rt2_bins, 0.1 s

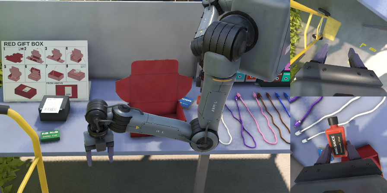R 236 -111 109, 4 -8 -100, -42 90 -9, 49. L 339 476 122, 0 0 -100, -59 -81 0, 65. Base. Camera -311 1116 997, 49 -68 -56, -80 -60 2

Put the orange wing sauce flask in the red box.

0 137 143 130 128 128 135 129 128 128 128 128 128 128 78 128 128 128
